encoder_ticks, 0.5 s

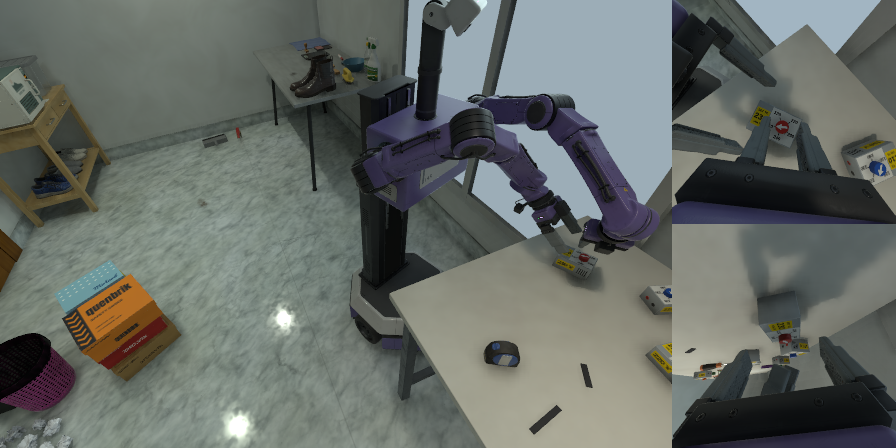R joints 129 -16 51 99 54 61 -76, 511 115 98, 74 8 -67, -10 99 0, 94. L joints 119 -15 22 54 3 -109 -1, 568 114 117, -19 46 -87, 93 37 0, 38. Torso joints 635. Base. Camera 644 -780 831, -61 41 -67, 63 77 -9
3521,1869,2625,3170,2668,2737,1181,94,3401,1882,2293,2660,2084,810,2042,38,635,0,0,2048

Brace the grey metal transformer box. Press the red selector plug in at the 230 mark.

3386,1876,2608,3094,2561,2765,1158,94,3374,1890,2279,2693,2037,886,2022,38,635,0,0,2048
